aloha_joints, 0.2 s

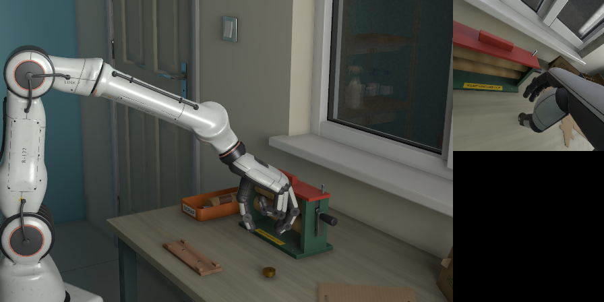R joints 39 -1 116 -27 36 18, 482 -359 861, 0 0 -100, 59 -81 0, 44, tips 21 34 176, 34 99 178, 9 100 178, -14 57 94, -30 55 85. Torso joints 312. Base. Camera -838 -1187 1485, 78 56 -27, 58 -81 1
[0.681, -0.025, 2.021, -0.466, 0.626, 0.318, 0.32, 0.021, 0.034, 0.176, 0.034, 0.099, 0.178, 0.009, 0.100, 0.178, -0.014, 0.057, 0.094, -0.030, 0.055, 0.085, 0.312, 0.000, 0.000, 0.000]

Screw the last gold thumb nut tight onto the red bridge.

[0.790, -0.009, 2.076, -0.269, 0.509, 0.081, 0.33, 0.021, 0.034, 0.176, 0.034, 0.099, 0.179, 0.009, 0.100, 0.179, -0.014, 0.057, 0.093, -0.030, 0.055, 0.085, 0.312, 0.000, 0.000, 0.000]
